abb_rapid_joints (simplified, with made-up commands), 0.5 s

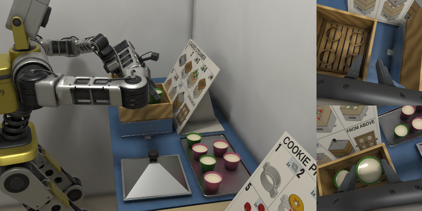R joints 89 32 -82 113 -121 103 95, 481 -121 156, 51 -19 -84, -34 -94 1, 55. L joints 65 46 -61 128 -123 93 57, 435 140 114, 47 -12 -88, -24 -97 0, 34. Torso joints 390. Base. Camera 41 -1217 703, 34 83 -45, 93 -38 0
T_ROB_R: MoveAbsJ [89.4,31.6,-82.0,113.4,-120.8,102.9,95.4], v10, fine, tool0;
T_ROB_R: g_MoveTo 54.8;
T_ROB_L: MoveAbsJ [65.0,46.5,-61.3,127.8,-123.0,93.0,57.1], v10, fine, tool0;
T_ROB_L: g_MoveTo 33.9;
Set_torso [389.9];
Set_base [0.0,0.0,0.0];

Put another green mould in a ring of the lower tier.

T_ROB_R: MoveAbsJ [86.9,32.2,-84.6,114.0,-123.8,100.2,96.8], v60, fine, tool0;
T_ROB_R: g_MoveTo 51.9;
T_ROB_L: MoveAbsJ [65.2,46.4,-61.1,127.8,-122.7,93.2,57.1], v10, fine, tool0;
Set_torso [388.1];
Set_base [-0.1,0.0,0.0];
